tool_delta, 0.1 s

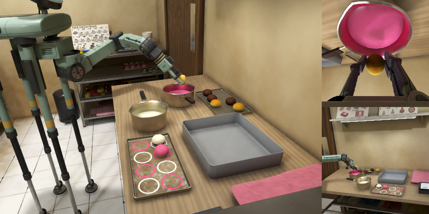R 82 426 1212, 64 76 -5, 7 0 100, 47. Base. Camera 556, -2 43 90, 100 5 0

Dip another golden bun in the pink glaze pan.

R500500500500500500499
